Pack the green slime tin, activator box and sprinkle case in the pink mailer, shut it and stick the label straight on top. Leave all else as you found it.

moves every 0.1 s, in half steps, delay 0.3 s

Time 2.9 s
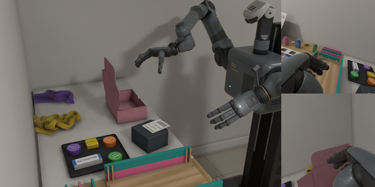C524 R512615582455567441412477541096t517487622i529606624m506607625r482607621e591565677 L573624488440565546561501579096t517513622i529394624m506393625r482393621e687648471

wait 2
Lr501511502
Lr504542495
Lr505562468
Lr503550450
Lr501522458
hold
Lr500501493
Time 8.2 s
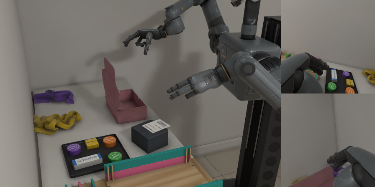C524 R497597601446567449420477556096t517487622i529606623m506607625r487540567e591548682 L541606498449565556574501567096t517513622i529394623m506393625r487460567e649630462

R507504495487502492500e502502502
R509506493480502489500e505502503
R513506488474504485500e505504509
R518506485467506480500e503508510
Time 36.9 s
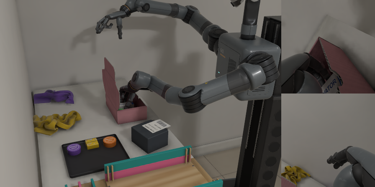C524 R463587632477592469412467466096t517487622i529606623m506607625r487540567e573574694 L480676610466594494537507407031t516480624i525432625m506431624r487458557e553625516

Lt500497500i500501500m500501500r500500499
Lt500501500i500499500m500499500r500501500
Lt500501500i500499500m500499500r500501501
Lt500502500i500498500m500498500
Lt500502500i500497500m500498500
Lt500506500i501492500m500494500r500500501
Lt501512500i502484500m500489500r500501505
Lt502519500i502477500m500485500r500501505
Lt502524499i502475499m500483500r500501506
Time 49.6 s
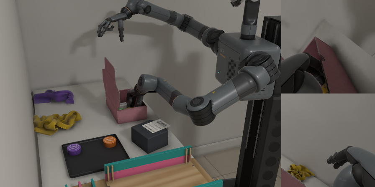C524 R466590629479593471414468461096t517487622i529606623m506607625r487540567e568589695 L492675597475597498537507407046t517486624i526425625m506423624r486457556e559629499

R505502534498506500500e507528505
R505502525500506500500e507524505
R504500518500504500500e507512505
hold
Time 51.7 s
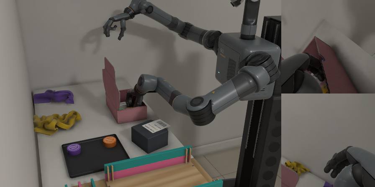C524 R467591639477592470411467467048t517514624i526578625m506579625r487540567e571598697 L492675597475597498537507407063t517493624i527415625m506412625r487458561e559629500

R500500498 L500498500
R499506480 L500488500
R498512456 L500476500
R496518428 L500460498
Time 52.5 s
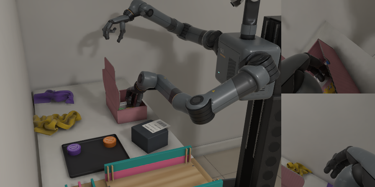C524 R467594628477592470411467467045t517516624i526577624m506578625r487540567e565601694 L492668598475597498536507407062t517493624i527414625m506413625r487460566e557625499

R495528404 L520452495514478500500e509500479
R497522418 L525480493516472500500
R498516438 L527496494518470498500
R500510468 L528502496518468500500
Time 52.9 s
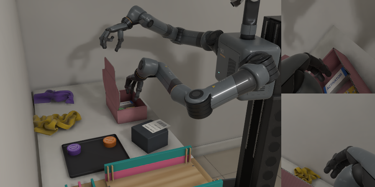C524 R465601606477592470411467468045t517516624i526577624m506578625r487540567e554606686 L493653597475597499543510410062t517493624i527414625m506413625r487460566e557621496

R501504490 L528502496516468500500
L528500496516470500500
L525500495518470500500
L524502495518470500500
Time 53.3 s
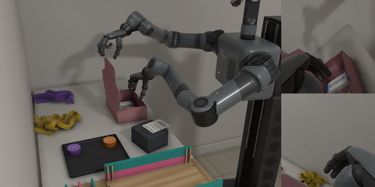C524 R465604595477592470411467468045t517516624i526577624m506578625r487540567e550608681 L499651596475597507562521424062t517493624i527414625m506413625r487460566e562630493

L520502495518470500500
L518502496516470500500
L515502494516468500500
L513502494518468500500
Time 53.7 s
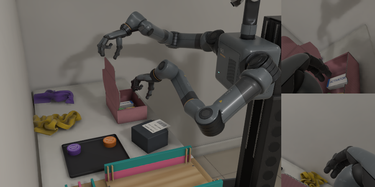C524 R465604595477592469411467468045t517516624i526577624m506578625r487540567e550608681 L504651595473595514577530444062t517493624i527414625m506413625r487460566e569640493

L509502493518470500500
L505502493516470500500
L503502495516470500500e515524518
L503502494516470500500
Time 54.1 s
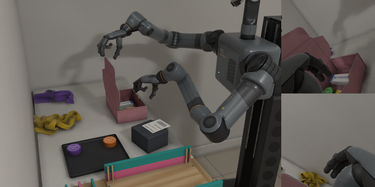C524 R465604595477592469411467468045t517516624i526577624m506578625r487540567e550608681 L507651594470593521588536468062t517493624i527414625m506413625r487460566e574648496

L505502491516468500500
L507504491518468500500
L507506491518470500500
L507510489516470500500
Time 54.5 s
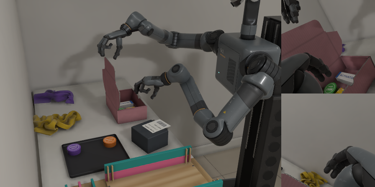C524 R465604595477592469411467468045t517516624i526577624m506578625r487540567e550608681 L507651592465590525592538494062t517493624i527414625m506413625r487460566e578653501

L507512489516472500500
L507510491512476500500
L505508491510482499500
L503504495506490499500
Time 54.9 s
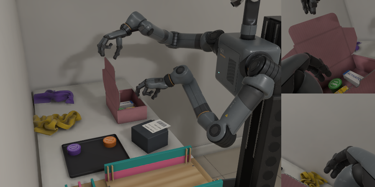C524 R465604595477592469411467468045t517516624i526577624m506578625r487540567e550608681 L509653590459587528591536520062t517493624i527414625m506413625r487460566e584659506

Le498498498
hold
hold
R501516504t500502500i500499500m500498500 L494514501t500498500i500502500m500502500
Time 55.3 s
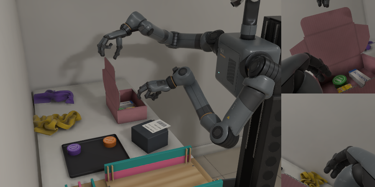C524 R465604595477592469411467468045t517516624i526577624m506578625r487540567e550608681 L509654589456585529588534532062t517493624i527414625m506413625r487460566e586661507

R499532508500498500500t500505500i500495500m500495500 L490528503500498500500t500495500i500505500m500505500
R499538506t500505500m500495500 L491536505m500505500
R500536502t500505500i500496500m500495500 L493534505t500495500i500505500m500505500
R502536500498500502500t500504500i500496500m500495500 L494534503t500496500i500505500m500505500
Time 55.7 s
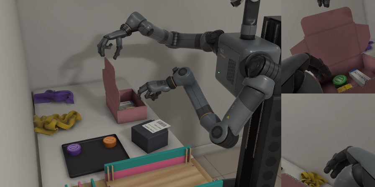C524 R465606596477592469411467468043t517517624i526576624m506577625r487540567e551609682 L509656589456585529588534533060t517492624i527415625m506415625r487460566e586660507

R502530500t500504500i500496500m500495500 L496528503t500496500i500505500m500505500
R502520500t500504500i500496500m500495500 L498518502t500496500i500505500m500505500
Rt500505500i500496500m500495500 Lt500496500i500505500m500505500
R500500500t500505500i500496500m500495500 Lt500496500i500505500m500505500
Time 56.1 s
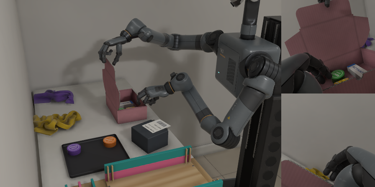C524 R465613596476592469412466467032t517522624i526571624m506571625r487540567e553612683 L507663590456585529588534533049t517487624i526421625m506421625r487460566e587661507

Rt500505500i500496500m500495500 L500498498t500496500i500505500m500505500
Rt500505500i500496500m500495500 Lt500496500i500505500m500505500
Rt500505500i500496500m500495500 Lt500496500i500505500m500505500
Rt500505500i500496500m500495500 L500500500t500495500i500505500m500505500
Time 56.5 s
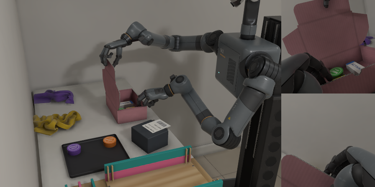C524 R465615596476592468412466467021t517528624i525566624m506564625r487540567e553614683 L507665590456585529588534533038t517482624i526428625m506427625r487460566e588662507

Rt500505500i500496500m500495500 Lt500495500i499505500m500505500
Rt500505500i500495500m500495500 Lt500495500i499505500m500505500
Rt500505500i500495500m500495500 Lt500495500i499506500m500505500
Rt500505500i500495500 Lt500495500i499506500m500505500
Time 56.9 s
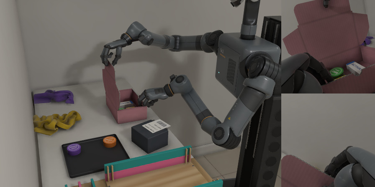C524 R465615596476592469412466467008t517534624i525560625m506557625r487540567e553613683 L507665590456585529588534533025t517476624i525435625m506434625r487460566e588661507

Rt500500499i500495500m500500499 Lt500495500i500502500m500505500
Rt500505498i500499499m500497498 Lt500495500i500500499m500505500
R504502501t500509497i500498498m500495497r500500498 Lt500495500m500505500
R523504509500500502500t501513496i500496498m500494497r500500497 Lt500495500m500501500
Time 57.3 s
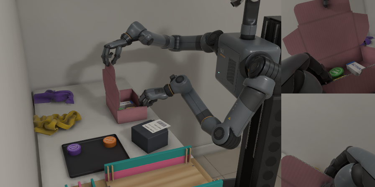C524 R465615596476592468412466467001t517538625i524556625m506554626r487540567e553613683 L507665590456585529588534533014t517470624i525440625m506441625r487460566e588661507

R547506518499500504500m500493497r500500497 Lt500495500
R564512526497500508500r500500497e563496550 Lt500495500
R573518531495500511500r500500497 Lt500495500
R574526528494500515500r500500497 Lt500498499i500501500m500503499
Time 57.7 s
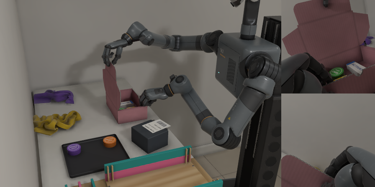C524 R467616597475592469412465467000t517539624i524556624m506554625r487540565e555613685 L507665590456585529588534533007t517465624i525440624m506444625r487460566e588661507

R566528523491500521500 Lt500495497i500503499m500505498r500500499
R529516508489500526500r500500497 Lt501491496i500505498m500506497r500500497
R489500493489500526500 Lt501490497i500504499
R466492485491498525500 Lr500500497
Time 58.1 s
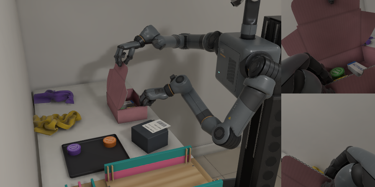C524 R483619603465587465417454469000t517539624i524555624m506554625r487540561e576616697 L507665590456585529588534533002t517461624i525440624m506444625r487460566e588661507

R466492485491498525500r500501498 Lr500500497
R478498489490500528500 Lm500505498r500500497
R489504493488500528500 Lt501492497r500500497
R493506495488500528500i500494498r500502499
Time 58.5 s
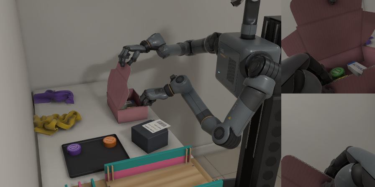C524 R481618603451577460426439472000t517539624i524555625m506553625r487540559e577625695 L507665590456585529588534533000t517459623i525442624m506445624r487460563e588661507

R494508497490500528500 Lr500499497
R498512498490500528500
R502514500490500528500
R504518501490500528500 Lr500499499
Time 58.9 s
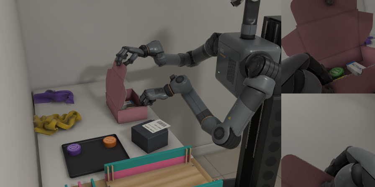C524 R478618601437563454440423478000t517539623i524557625m506554625r487542557e581641687 L507665590456585529588534533000t517459623i525442624m506445625r487460560e588661507

R506520501490500528500
R506522501490500528500
R506524499490500528500t501509497
R504530499488500528500
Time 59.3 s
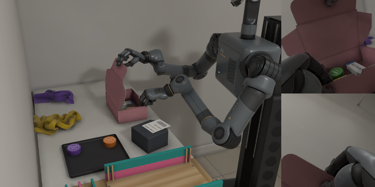C524 R478618601426545450457411483000t517540623i525559625m506554625r486543556e589656676 L507665590456585529588534533000t517459623i525442624m506445625r487459557e588661507

R504536499488500528500
R504546499489500526500i499490496
R500556498491500523500
R491562493492500517500
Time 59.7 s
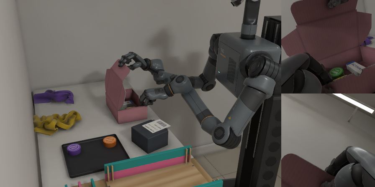C524 R480621602419525447476403491000t517540623i525558625m506555625r486543556e599667659 L507665590456585529588534533000t517459623i525442624m506445625r487458557e588661507

R487556492495500509500
R489536493499500504500i500495498
R493520495
R494514497499500496500
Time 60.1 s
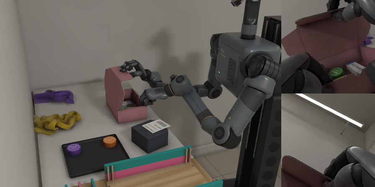C524 R481629602416507446494400497000t517540623i524555624m506555626r486543556e604671646 L507665590456585529588534533000t517459623i525442624m506445625r487458557e588661507

Lt502493498i500504499r500499499
Rt502507498i500496499m500492497 Lt501495498i500503499m500504498
Rt501502499i500499499m500497499 Lt500498499i500501499m500502499r500500501
Rt500499500i500501500m500501500 Lt499500500i500499500m500499500r500501501
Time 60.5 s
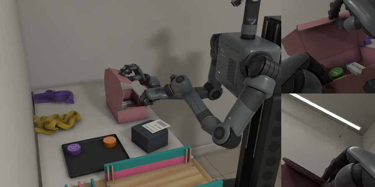C524 R480632602416503446497400498001t516539623i524556624m506558626r486543556e604671643 L507665590456585529588534533000t517459623i525441624m506445625r487458557e588661507

Rt500499500i500501500 Lt500501500i500498500
Rt500498500i500501500m500501499 Lt500502500i500498500m500498500
Rt500497500i500501499m500501499 Lt500502500i500497500m500497500
R497506496t500493500i500504499m500504499r500499502 Lt500507500i501494500m500493500r500500501
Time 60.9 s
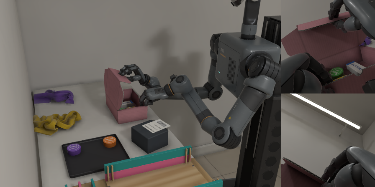C524 R480633602416504446496400499003t517539623i524558624m506560627r486543556e604671643 L507665590456585529588534533001t517460623i525441624m506444625r487458557e588661507

Rt500489500i501511499m500509498r500499505 Lt500513501i501489501m500489500r500501505
Rt500485500i502517499m500514497r500499505 Lt500517501i501485501m500485500r500502506
Rt500483500i502522499m500518497r500499505 Lt500519500i502483500m500483499r500501506
Rt500482500i502524498m500520497r500499505 Lt500519500i502483500m500483500r500500504
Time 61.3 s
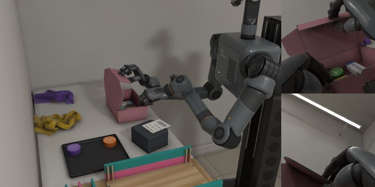C524 R480633602416504446496400498011t517535623i525562624m506564626r486543557e604671643 L507665590456585529588534533008t517463623i525437624m506440625r487458557e588661507

Rt500482500i502519499m500521497r500500502 Lt500519500i502483500m500483500r500500503
Rt500482500i501509501m500522497r500499503 Lt500518500i501486500m500484500
Rt500487500m500512500 Li501491500m500489500
Ri500501502m500499503 Li500497500
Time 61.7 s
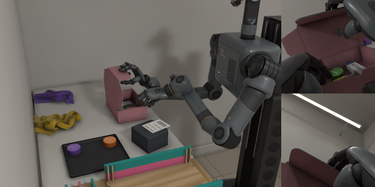C524 R480634602416505446495400498055t517516624i527587623m506586623r487541564e604671643 L507665590456585529588534533050t517485624i527417625m506420624r487460565e588661507

Rm500492504 Li500501500
R500500500i500499501
R506492501m500496501 L500492500
R515482506i500497501 L500480500e488496500
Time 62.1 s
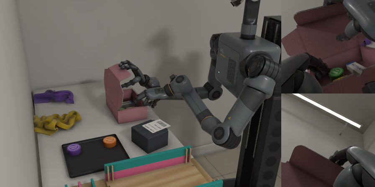C524 R480634602416505446495400499087t516497624i528600624m506602623r487540566e604671643 L507665590456585529588534533083t517503624i528403625m506404625r487460566e588661507

R522474511 L500466500e484492502
R524472517i500499500 L500456500498502500500e482492504
R530472526504500501500i500499500 L502456498490508503500
R531474534509498505500e521492539 L501464496483514508500
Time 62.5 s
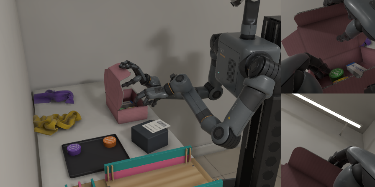C524 R481632602416505446495400498084t516497624i528599625m506597625r487540566e605672644 L507663590456585529588534533083t517503624i528404625m506404625r487460566e587661507

R523486533515494508500e507484554 L501474492477520511500
R510500529524490511500e493480566 L503484492473522512500
R504506528526490513500e485476567 L501492490473522510500
R504506528526490513500e484474563 L501490492473524510500
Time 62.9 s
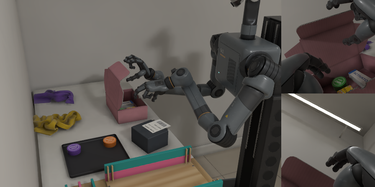C524 R488626608416506445497400494083t516497624i528597625m506597625r487540566e610669653 L507654589454586524588540523083t517503624i528404625m506404625r487460566e582657504

R506506527528490512500 L503490490473524512500
R503506526528490512500 L503490490473522512500
R502508526526490513500 L500490488473522512500
R500508526526490513500 L498488486473522512500
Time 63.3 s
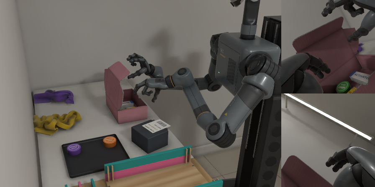C524 R489627614420510441507404475083t516497624i528597625m506597625r487540566e607664667 L507651587451586515587550499083t517503624i528404625m506404625r487460566e579652497

R497508525528490512500 L496488484473522512500
R497508521528490512500 L496488482473524510500
R493510521526490513500 L493486481473524510500e490456459
R491510521526490513500 L491486479473522512500e492454459
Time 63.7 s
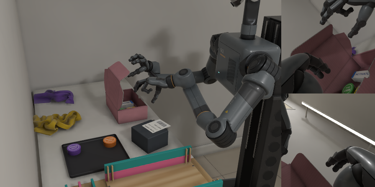C524 R490629619423514438517411459083t516497624i528597625m506597625r487540566e604659675 L507649584445583507581555477083t517503624i528404625m506404625r487460566e577647491

R489510520528490510500 L487486476475522511500e496454458
R488512518528492510500 L484486474475522509500
R486512516526490513500 L484484470473522512500
R484512516526490513500 L482484468473522512500
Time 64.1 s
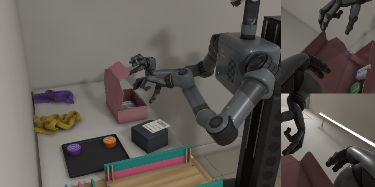C524 R488631624426520435530425442083t516497624i528597625m506597625r487540566e597650685 L505646579438578499568553450083t517503624i528404625m506404625r487460566e575636480

R480512515528490512500 L482484468473522510500
R478512513528490512500 L482484468473522510500
R476510515528490512500 L482486470473522512500
R476510513528492510500 L482488472473524512500
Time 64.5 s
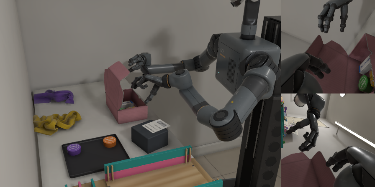C524 R486634627429526435540439432083t516497624i528597625m506597625r487540566e592645688 L502643574432573495556548432083t517503624i528404625m506404625r487460566e576628474

R471508512528492510500 L483488476473524512500
R471508512528490512500 L485492478473522512500
R467506512526490513500 L485496482473522510500
R465506511526490513500 L486496486475522509500
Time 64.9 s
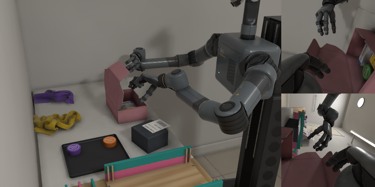C524 R481636630430533436550458424083t516497624i528597625m506597625r487540566e584638691 L498640568425565493539536415083t517503624i528404625m506404625r487460566e578617467

R465506511528490512500 L488498487475522511500
R465506511528492512500 L490502489473522512500
R467504509526492511500 L491500491473522510500e497452496
R471504508523492509500 L491500491475520509500e492452501
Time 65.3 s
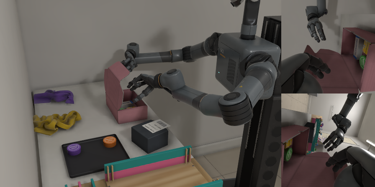C524 R473639633432539438560481422083t516497624i528597625m506597625r487540566e572630690 L494638564417556494519518403083t517503624i528404625m506404625r487460566e579606464

R475504507519494507500 L491500493481516509500
R482502504515496506500 L493500495487512506500
R492502501 L497502496492506503500
R498500502502500502500 L500500498496502501500
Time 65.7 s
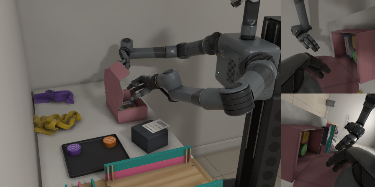C524 R466640635432545441565499424083t516497624i528597625m506597625r487540566e566626689 L492638562413549497504501400083t517503624i528404625m506404625r487460566e578599463

R500500502
hold
hold
hold
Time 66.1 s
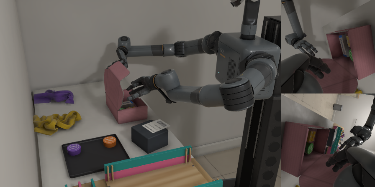C524 R464640636432547443566506425083t516497624i528597625m506597625r487540566e563623688 L491638561411546498499494400083t517503624i528404625m506404625r487460566e578595464

R500500498 L500500502
R499500496
L502500502
hold
R502500500
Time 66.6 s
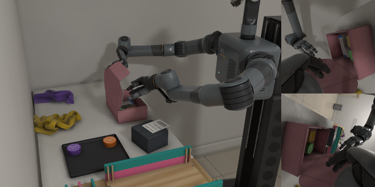C524 R464640636432546443566506425083t516497624i528597625m506597625r487540566e563623688 L491638562411546499499494400083t517503624i528404625m506404625r487460566e578595464

hold
R491504491502498498500t500505500i500497500m500494500 L488506502502500498500t500495500i500504500m500505500
R474512475503496494500t500511500i499491499m500489500 L469518506503502494500t500490500i499510500m500511500
R465518464503496494500t500511500i499490499m500488500 L457524510503502492500t500489500i499511500m500512500
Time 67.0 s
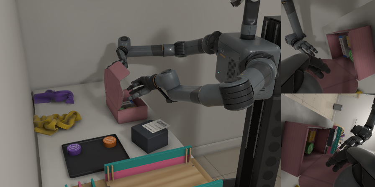C524 R464640635432546443566506425083t516497624i528597625m506597625r487540566e563624688 L491638562411546498499494400083t517503624i528404625m506404625r487460566e578595464

R469520462501496496500t500511500i499490500m500488500 L455524510501504496500t500490500i499510500m500512500
R481516466502496498500t500511500i499489500m500488500 L465518511500504500500t500490500i499511500m500512500
R490512473502496500500t500510500i499488500m500489500 L476512513498504500500t500491500i499511500m500511500
R499508480500500502500t500497500i499490500m500495500 L486506514500500500500t500503500i500505500m500506500
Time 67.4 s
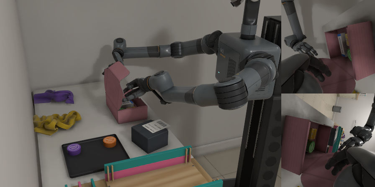C524 R459643630435550442568504427062t517508624i527587624m506585625r487540566e557623683 L485642563414550500497496400062t517493624i527415625m506415625r487460566e574596467

R508504483498510500500m500497500 L494504519502490500500t500501500m500501500
R514504486498518498500t501508499i500498499m500497499 L503504520502482500500t501485498i500506498m500505498r500500499
R515504494498524498500t502528497i499493498m500490497r500500498 L508502517502476502500t503466495i499514497m500511496r500500497
R516504496496528499500t504543491i499486496m500485494r500500497 L512502516502472502500t504455490i499518495m500516494
